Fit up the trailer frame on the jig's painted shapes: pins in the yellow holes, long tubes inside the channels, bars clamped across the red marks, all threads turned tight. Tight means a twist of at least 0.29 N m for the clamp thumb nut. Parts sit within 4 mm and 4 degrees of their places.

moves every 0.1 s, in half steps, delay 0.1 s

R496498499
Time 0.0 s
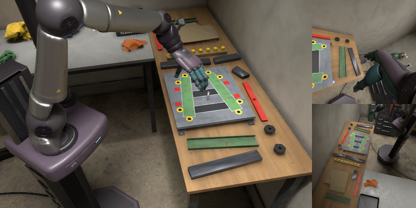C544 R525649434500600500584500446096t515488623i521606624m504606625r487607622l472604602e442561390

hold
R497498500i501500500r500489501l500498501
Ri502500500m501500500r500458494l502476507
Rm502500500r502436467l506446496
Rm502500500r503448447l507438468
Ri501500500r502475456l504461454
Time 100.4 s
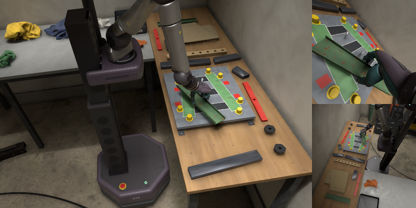C544 R543716480500600500588500548053t515513625i524581626m506581625r490543556l478542551e503579471

R472500565500538500500
R465502573500544500500
R464506574500546500500
R465508570500546500500
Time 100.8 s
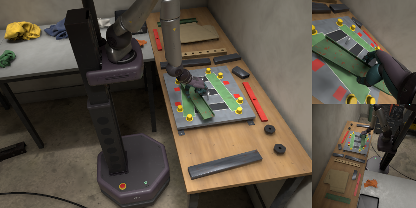C544 R538717490500600501596500528053t515513625i524581626m506581625r490543556l478542551e507578480

R469510562499544502500
R476506548497534500500
R481504531497524500500
R489500517
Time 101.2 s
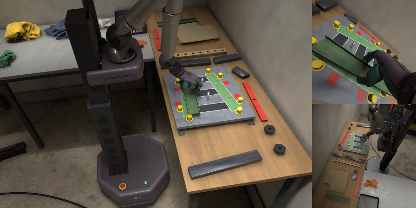C544 R533719502500600500600500503053t516513625i524581626m506581625r490543556l478542551e514581495

hold
hold
hold
hold
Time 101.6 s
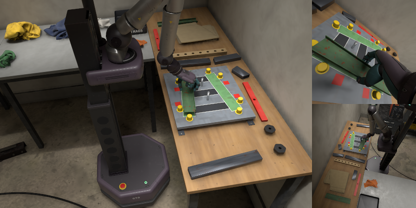C544 R532720504500600500600500498053t516513625i524581626m506581625r490543556l478542551e516582499

hold
R500496497
hold
hold
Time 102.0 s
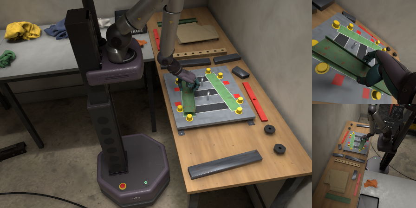C544 R532720504500600500600500498053t516513625i524581626m506581625r490543556l478542551e516582499

hold
hold
R497498497502500501500
R495498496
R495500496
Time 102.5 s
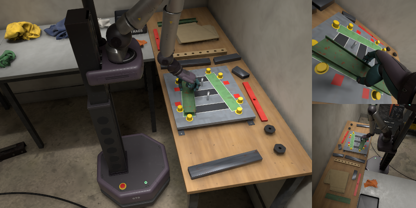C544 R532720504500600500600500498053t516513625i524581626m506581625r490543556l478542551e516582499

R497500497
R498504499
R498506499
R497508500
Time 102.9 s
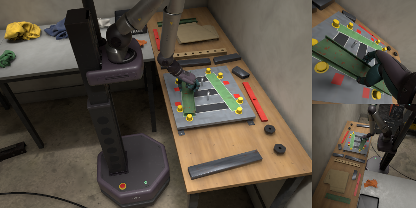C544 R532721503499600500600501498053t516513625i524581626m506581625r490543556l478542551e517582498

R497508500
R497510500
R498510499
R498510499
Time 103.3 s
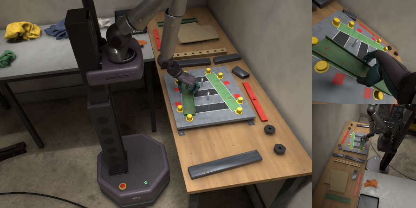C544 R531723503499600500600501498053t516513625i524581626m506581625r490543556l478542551e519585498

R500510500
R500510500
R500510500
R497510500
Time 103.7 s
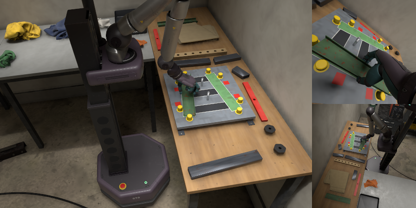C544 R532726503499600500600501498053t516513625i524581626m506581625r490543556l478542551e521588497

hold
hold
hold
R498500499t501520497i499490499m500490498
Rt500502500i500499500m500499500
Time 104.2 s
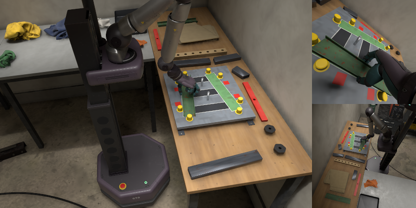C544 R532727504499600500600501498053t516513625i524581626m506581625r490543556l478542551e523590497

Rt500498500i500502500m500502500
Rt500497500i500504500m500504500
Rt500490499i500509500m500509500r500499502l500499501
Ri500509500r500498503l500499504
Rt500495500i500502500m500503500r501497505l500499503
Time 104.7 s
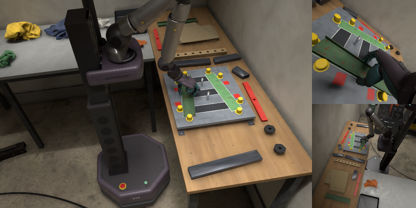C544 R532727503499600500600501498062t516509625i524586626m506586625r490543556l478541551e523590497

Rt500501500m500498500r500499506l501499505
Rr500500504
Rr500500504l500500503
Rt500501500r500500502l500500502
